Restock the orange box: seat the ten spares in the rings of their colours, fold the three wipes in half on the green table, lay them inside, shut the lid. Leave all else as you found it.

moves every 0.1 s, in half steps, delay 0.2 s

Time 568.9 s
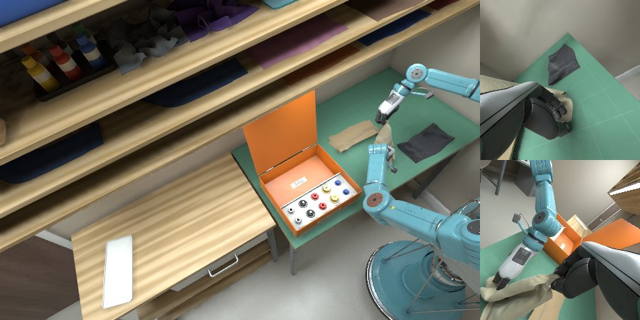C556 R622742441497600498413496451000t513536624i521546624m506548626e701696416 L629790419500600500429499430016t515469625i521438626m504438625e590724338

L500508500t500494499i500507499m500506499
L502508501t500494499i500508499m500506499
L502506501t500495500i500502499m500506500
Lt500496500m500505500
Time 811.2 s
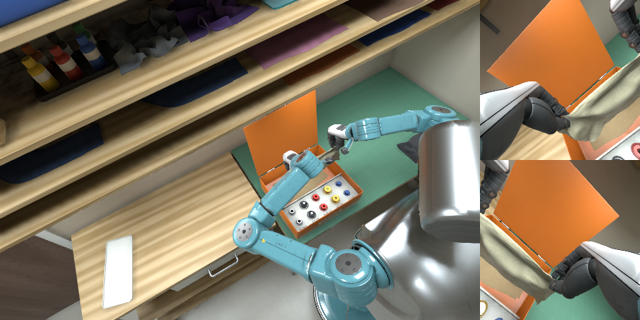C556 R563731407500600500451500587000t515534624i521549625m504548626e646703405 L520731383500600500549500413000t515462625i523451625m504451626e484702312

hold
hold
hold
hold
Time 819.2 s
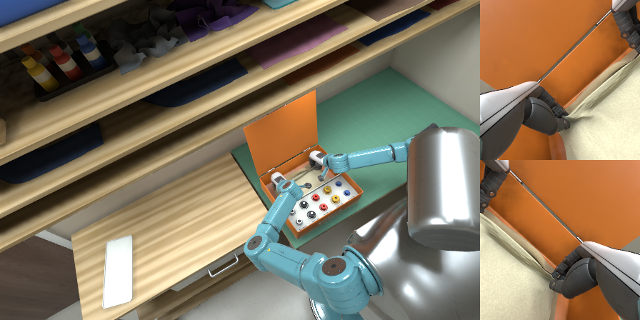C556 R551785419494599511452488587001t515536623i521551625m504551625e636722389 L507785395494599511549512413000t514463624i521450625m504449625e489721305

Rm500503499 Lt500503500i500495499
Ri500501500
hold
hold
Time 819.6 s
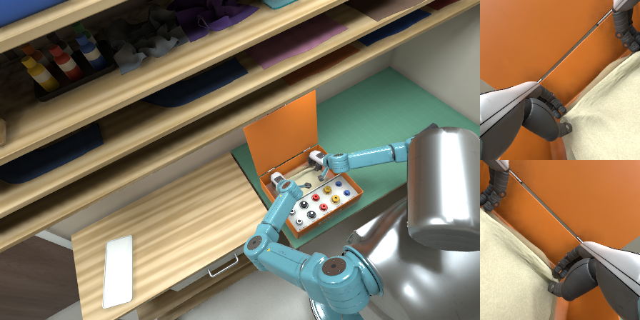C556 R551785419494599511452488587021t515529624i521565626m504565625e636722389 L506785395494599511549512413021t515471624i521435625m504435625e489721305

hold
R497494501 L500494500
R496486503502500501500 L499486502
R496476503 L498478504502498501500
R499470502502500501500 L499472502
R503468499498500499500 L501468498498500499500
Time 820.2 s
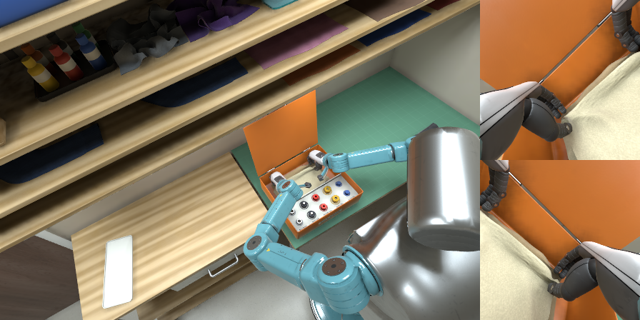C556 R550784419494599511452487587021t515529624i521565626m504565625e637721390 L506783395494599511549512414021t515471624i521435625m504435625e488721305

R503468495495500497500e504482515 L504468495495500497500
R506470492493500496500 L507470490493500496500e487482505
R510472489493500496500 L508472488493500496500e486482502
R508476488495500497500 L507478486495500497500
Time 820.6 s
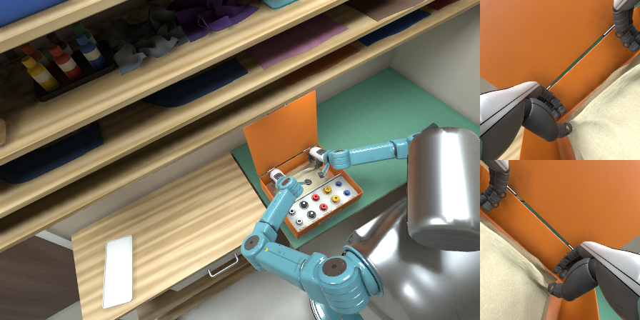C556 R550778419494599510452489587021t515529624i521565626m504565625e637719391 L507778395495599510549511414021t515471624i521435625m504435625e487719305

R509482487495500497500 L507482486495500497500
R507488490 L506488487
R505492494 L506492492
R502496496498500499500 L503496495498500499500
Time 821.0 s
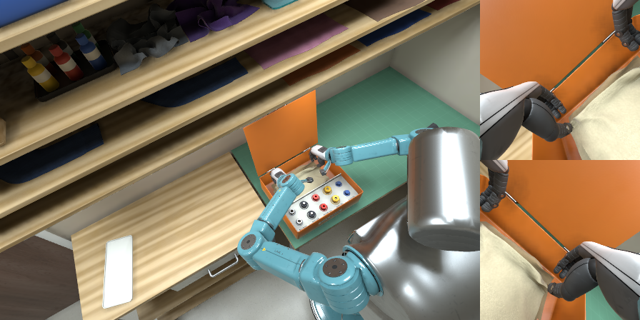C556 R552772416497600505452494588021t515529624i521565626m504565625e639717393 L508772391497600505549506413021t515471624i521435625m504435625e484716304

R501498498 L501498498
hold
hold
R504486497498498499500t500494500i500505500m500506500 L504486497498498499500t500507500i500493500m500494500
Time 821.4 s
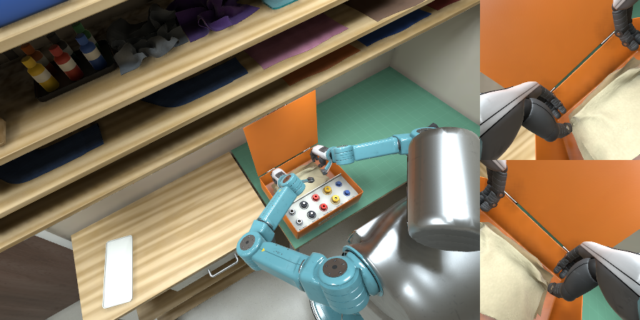C556 R553771415497600504452495588021t515529624i521565626m504565625e640717394 L509772391498600504549505413021t515471624i521435625m504435625e484716304

R506470492499496497500t500493500i500506500 L507468495m500493500
R512450488497492496500m500505500 L512450488497494496500
R519440485495490496500 L520440483495492496500
R522442482495490497500 L522442482496492498500
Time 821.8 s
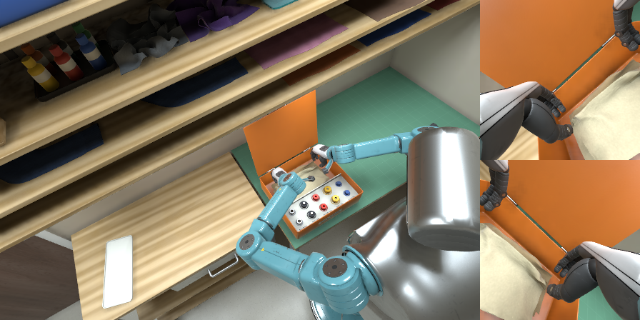C556 R554767414498600504450496587032t515523624i521570626m504570625e641715395 L510767390498600503551504414032t515477624i521429625m504429625e483715305

R520452483496492498500e522474515 L521452484496492498500e497484514
R516464486496494498500 L518464486
R513474491498496499500 L513474491498496499500
R507488495 L508488493
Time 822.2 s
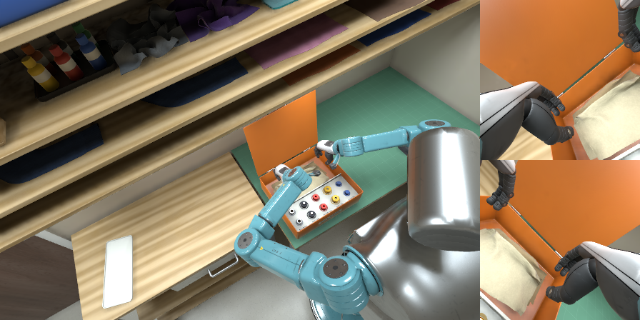C556 R558756410500600501444499583034t515522624i521571626m504571625e646709398 L514756386500600501556501417034t515478624i521428625m504428625e482712307

hold
L500500500
R500500500
hold
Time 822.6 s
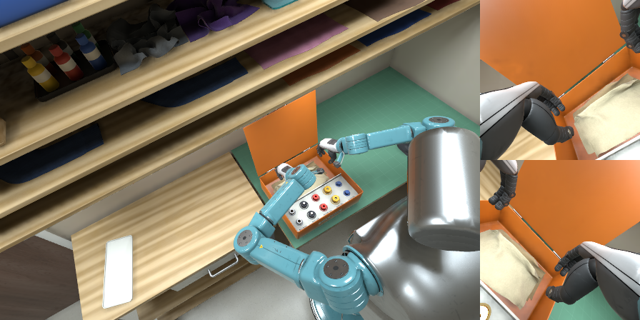C556 R559754409500600500444499583034t515522624i521571626m504571625e647709398 L516754385500600501557500418034t515478624i521428625m504428625e483711307

Re499512493
R498500499e496540476
Re494560462
Re492566454
Re487564449
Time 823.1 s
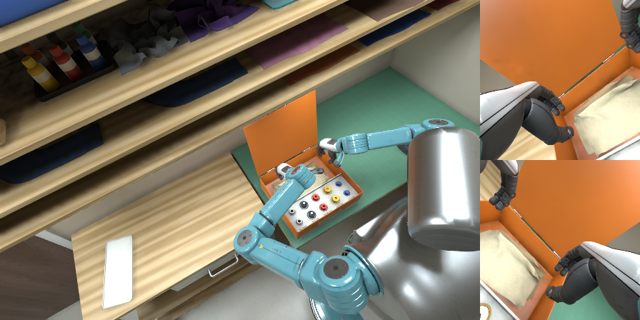C556 R559753409500600500443500582034t515522624i521571626m504571625e646716394 L516754385500600501557500418034t515478624i521428625m504428625e483711307

Re482562446
Re477558442
R500500500e471554437
Re466550434
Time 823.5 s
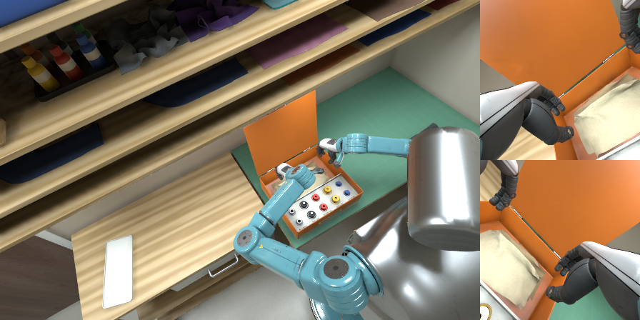C556 R559754409500600500443500582034t515522624i521571626m504571625e643729383 L516754385500600500557500418034t515478624i521428625m504428625e483712307

Re467540444
hold
hold
R502500501
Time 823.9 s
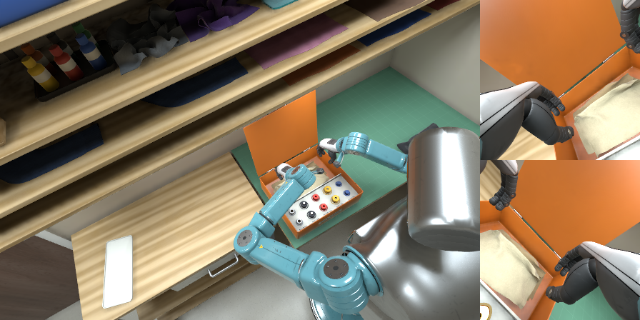C556 R559754409500600500443500582034t515522624i521571626m504571625e638736373 L516754385500600500557500418034t515478624i521428625m504428625e483712307

hold
hold
B500499500
B500494498
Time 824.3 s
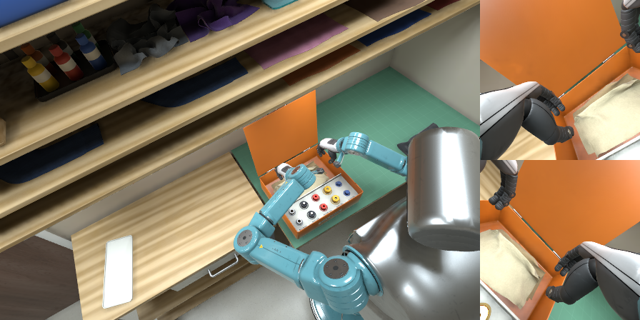C556 R560753409500600500443500582034t515522624i521571626m504571625e637736372 L516754385500600501557500418034t515478624i521428625m504428625e483711307

B500486494
B500476490
B500466486
B500458483
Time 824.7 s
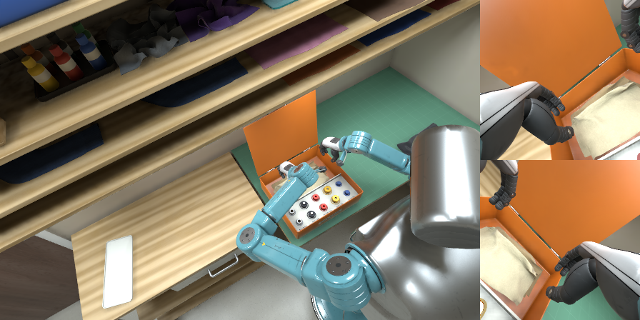C556 R564753412500600500444500583034t515522624i521571626m504571625e640736374 L520754388501600501556500417034t515478624i521428625m504428625e485711310

B500451480
B500445478
B500440476
B499437474
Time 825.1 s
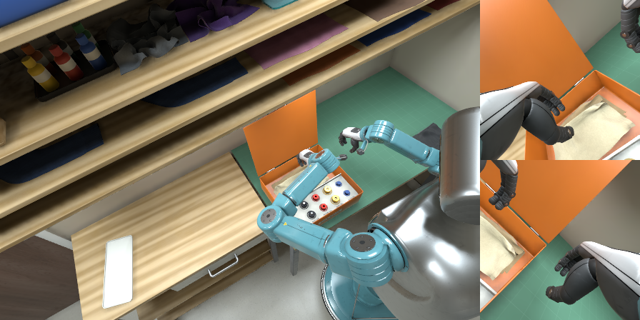C556 R592753425500600500450500587034t515522624i521571626m504571625e667736382 L546754403501600500550500413034t515478624i521428625m504428625e508712329

B499434473
B499432472
R500500500 B499432472
B499435473
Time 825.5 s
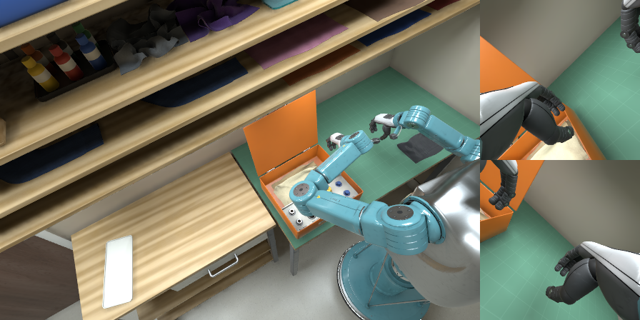C556 R629753438500600500457500590034t515522624i521571626m504571625e700736389 L582754421500600500543500410034t515478624i521428625m504428625e537711349

B499438475
B500442476
B500447478
B500453481
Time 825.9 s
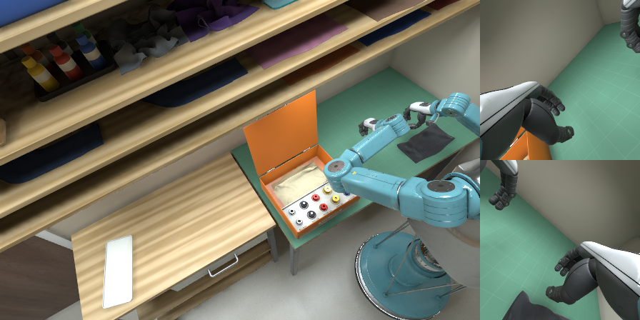C556 R661754447500600500464500593034t515522624i521571626m504571625e725736393 L613754433500600500536500407034t515478624i521428625m504428625e559711363

B500461484
B500470487
B500479491
B500488495
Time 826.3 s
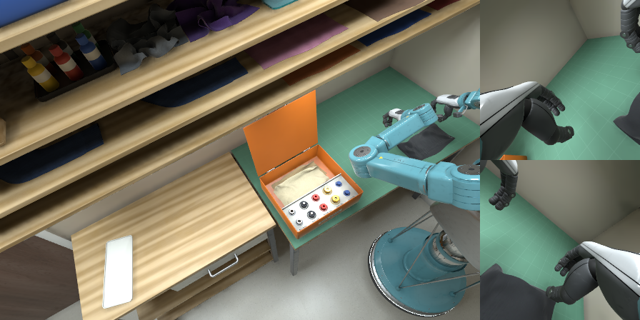C556 R689754453500600500469500595034t515522624i521571626m504571625e753736395 L640754442500600500531500405034t515478624i521428625m504428625e586711377

hold
hold
R502508510500498500500 L505510503500498500500 B500500500
R512518521500494500500 L520520505500494500500
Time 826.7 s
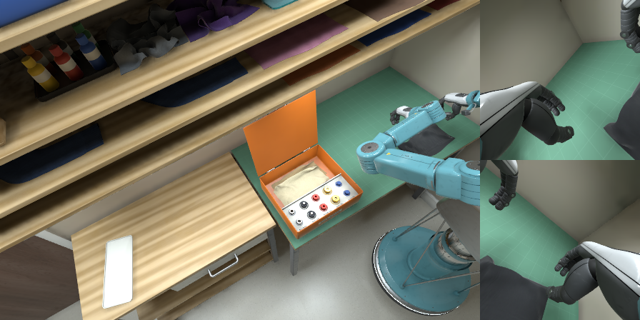C556 R693754454500600500470500595034t515522624i521571626m504571625e756736395 L644754443500600500530500405034t515478624i521428625m504428625e589711379

R522530533500490500500 L534534508500490500500
R523540540498488499500 L536544509498486499500
R522548542498486499500 L534552508497486501500
R522552537500486500500 L532554507499486502500
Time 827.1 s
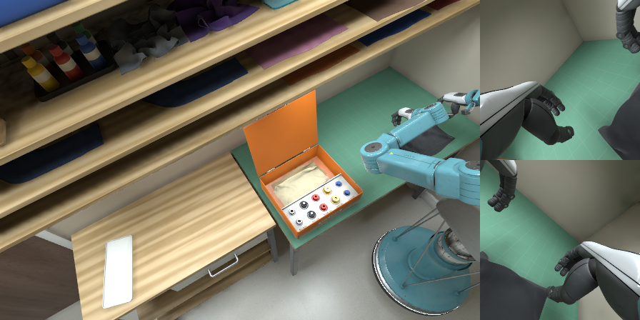C556 R696758458500600500465500594034t515522624i521571626m504571625e759736396 L649759444501600500535500406034t515478624i521428625m504428625e594714380

R520556532500488500500 L531556504500488500500
R518558527500492500500 L528558502501492498500
R515560523500492500500 L522560500500492500500e532518498
R513562520500492500500 L519558498500492500500
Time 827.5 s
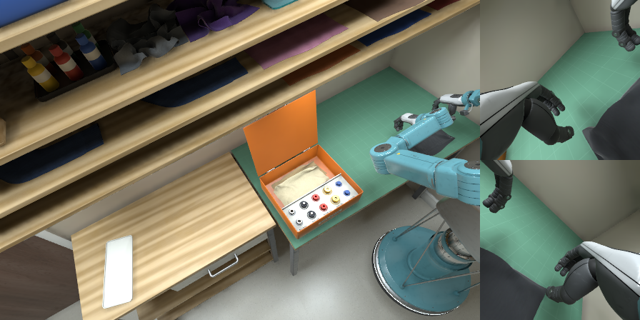C556 R700771467501600499457501590034t515522624i521571626m504571625e763735396 L656772445501600499544499410034t515478624i521428625m504428625e606721382

R508558511500494500500 L513554497
R501550503 L506546496500498500500
R500538500 L502536496
R501526498 L501524498
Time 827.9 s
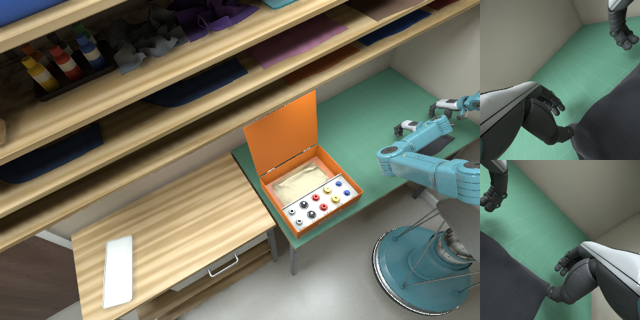C556 R702783469501600499453502588034t515522624i521571626m504571625e763735395 L659783445500600499547499412034t515478624i521428625m504428625e611725381

R501514498 L500512500
hold
hold
hold
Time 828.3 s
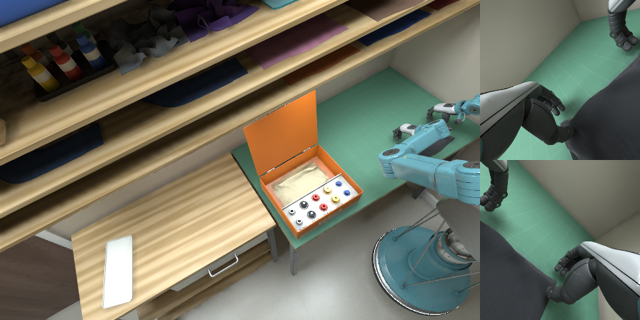C556 R702787469501600499453501588034t515522624i521571626m504571625e762736395 L659786445500600499547499412034t515478624i521428625m504428625e612726380

R498504499 L498506499
R495510497 L497512496
R491514496498498499500 L497516496
R493514496 L496514498
R496508498 L498508499501500498500
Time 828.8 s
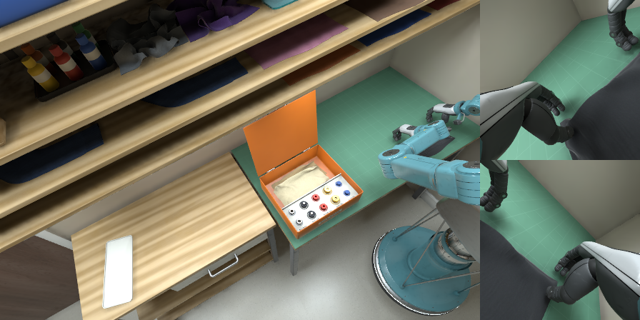C556 R701788469501600499453501588034t515522624i521571626m504571625e761736394 L658788444500600499547499412034t515478624i521428625m504428625e612726379

hold
R498500499 L500500500
hold
hold
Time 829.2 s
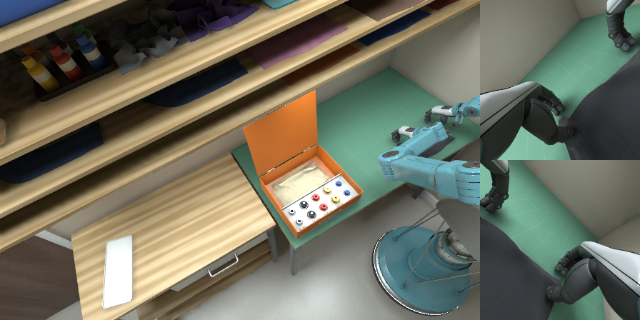C556 R701789468501600498452502588034t515522624i521571626m504571625e761736394 L658790444501600499548499412034t515478624i521428625m504428625e612727379

R500502500 L500502500
R500504500 L500504500
R500506500 L500506500
R500508500 L500508500
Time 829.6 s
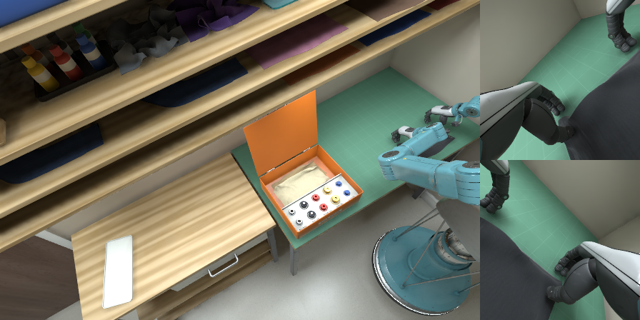C556 R701790468501600498452502588034t515522624i521571626m504571625e760736394 L658790444501600499548499412034t515478624i521428625m504428625e612727379

R500508500 L500508500
R501508498 L501510498
hold
Lt500500501
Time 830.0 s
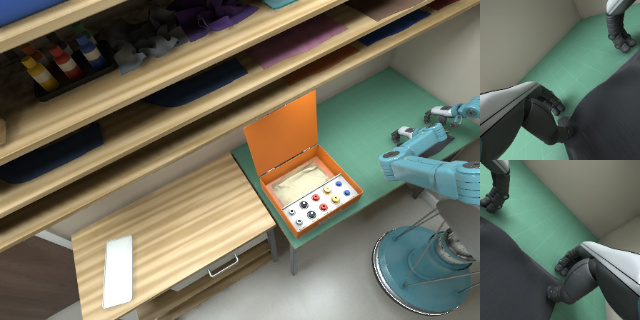C556 R701790468501600499452502588034t515522624i521571625m504571625e760736394 L658791444501600499548499412034t515478624i521429625m504428625e612727378

Ri501501500
Li501500501
Lt501500501
R500508500
Li501499500
R501508498t500503500i500498500m500498500 L499510497497500501500t501496500i500504500m500502501
R502508496t500505500i500496500m500496500 L499508497t501493500i500506500m500504501
R503508495i500495500m500496500 L500508496m500505500
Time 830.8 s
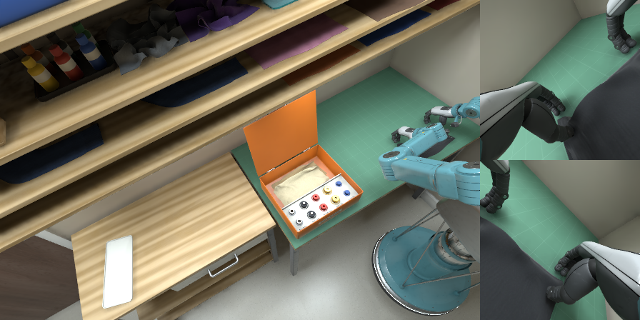C556 R701791468501600499452502588034t515522624i521571625m504571625e760736394 L658790444501600499548499412034t514477625i521429626m504428625e612727379

R504508493t500505500m500496500 L504508493498500499500t500493499i500508499m500506499
R504510491t500505500i500494500m500496500 L505508489t500494499i500509499m500506499
R505508494t500505500i500494500m500496500 Lt500495500i500509499m500505500
R505508494t500505500i500494500m500496500 L503508490t500496500i500508499m500504500
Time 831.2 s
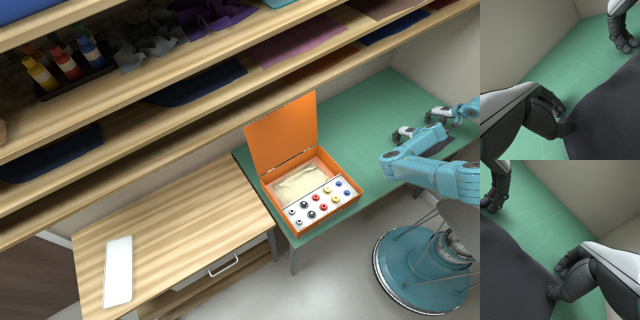C556 R701790468501600499452502588026t515526624i521568626m504566625e761737394 L659790444502600499548498412022t515470625i522432626m504434625e612727378

R506510492t500505500i500492499m500496500 L503508490t500496500i499508499m500505500
R507510490t500505500i500491499m500496500 L503508490t500495500i499507499m500505500
R507510490t500505500i500491499m500495500 L503508490t500496500i500506500m500505500
R506508492t500504500i500493499m500495500 L503508490t500496500i500507500m500505500
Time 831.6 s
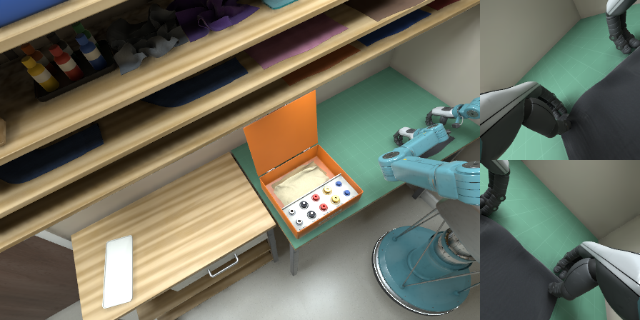C556 R701790467500600499452501588017t515531624i522564626m504562625e762737393 L659790443502600499548498412010t515465624i521439626m504440625e612728378

Rt500504500i500494500m500495500 Lt500495500i500508499m500506500
Rt500505500i499494500m500495500 L504510493t500495500i500511498m500506500
Rt500505500i499496500m500495500 Lt500494500i500511498m500506500
Rt500506500i500499499m500494500 Lt500493500i499510498m500507499
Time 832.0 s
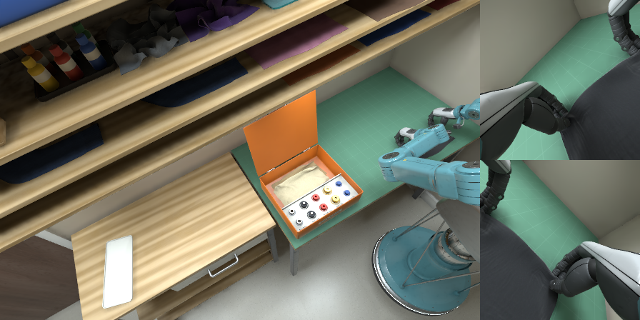C556 R702790466501600499452501588007t515535625i522557626m504557625e762737392 L659790442502600499548499412003t515461625i522441627m504445626e612728378

Rt500507499m500494499 Lt501494498i499506498m500504498
Rt500507499i500499499m501493499 Lt501487496i498510497m501507497
R502512496t500507498i499494499m501498499 L501510494t502480494i498514495m501510496
Rt501512496i499491497m501496497 Lt502479493i498515494m501511496
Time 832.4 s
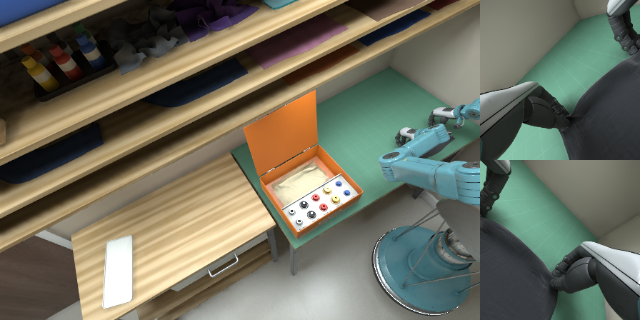C556 R702790466501600499452501588002t515538626i522557626m503553626e762737392 L659790442501600499548498412000t514461626i522447626m503446627e612728378

Rt501517494i499488496m500494497
Rt501517494i499488496
hold
R504510495m501494497 L501508494
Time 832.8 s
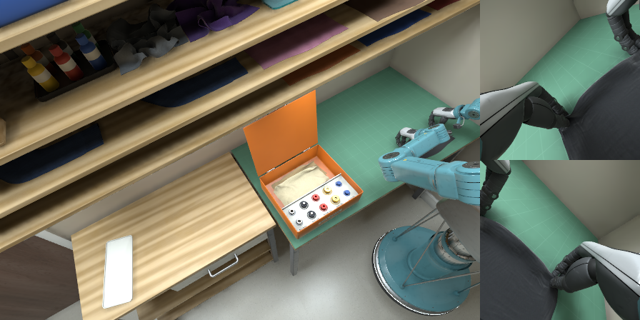C556 R702790466501600499452501588000t516539625i521555626m503552626e762737392 L660790442501600499548498412000t513461626i520447626m503446627e612728378

R505504494 L501504494
R506498492t501517494 L502498492497500501500
R506490492498502499500 L502488492
R505480494 L503478495
R503474495 L502474496
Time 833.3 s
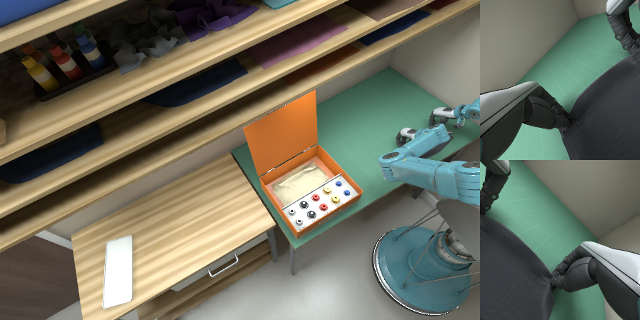C556 R702790465501600498452502588000t516541625i521554626m504552626e763737392 L660790441501600498547498412000t513461626i520447626m503447628e612728378

R503474495 L503474495
R503474495502500501500 L504476493501500503500
R505476494 L504476493
R505480494 L503480495
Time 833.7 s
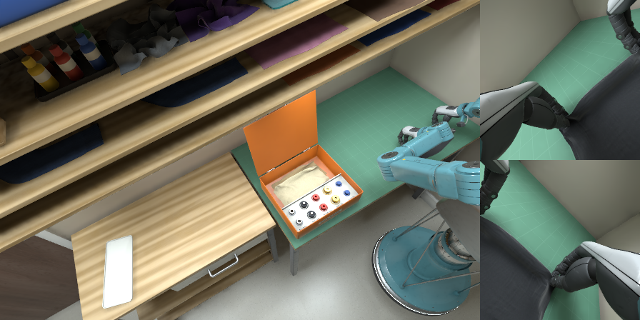C556 R703784464501600498453502588000t516541625i521554626m504552626e765737391 L660784440501600498548498412000t513461626i520447626m503447628e611727378

R504482495 L500484496
R502486496 L501488498
R501492498 L501490498
hold
